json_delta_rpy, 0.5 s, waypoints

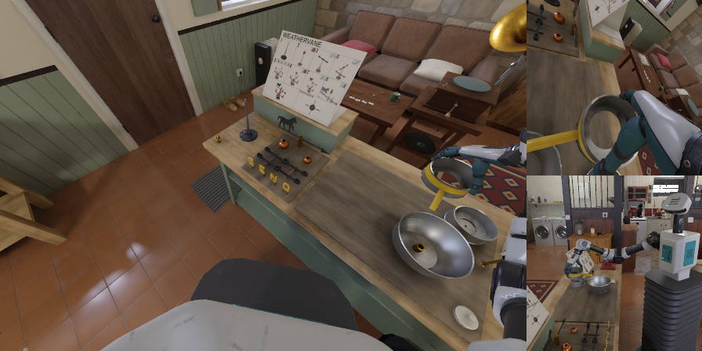R 521 -525 217, -6 -3 -100, 95 32 -7, 96, tips 15 -23 117, 21 116 118, 3 116 120, -12 111 119, -28 108 100. Base. Camera 84 6 677, 59 11 -80, 17 -99 -1

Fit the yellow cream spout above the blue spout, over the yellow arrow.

{"arm": {"position": {"x": -16.2, "y": -2.5, "z": 42.5}, "rotation": {"roll": 0.3, "pitch": 0.0, "yaw": 29.2}, "thumb": {"thumb_x": -3.0, "thumb_y": 20.0, "thumb_z": 6.0}, "index": {"index_x": -1.7, "index_y": -12.7, "index_z": 4.9}, "middle": {"middle_x": 2.0, "middle_y": -13.0, "middle_z": 3.0}, "ring": {"ring_x": 1.5, "ring_y": -4.3, "ring_z": 1.2}, "little": {"little_x": 0.0, "little_y": 0.0, "little_z": 0.1}}}
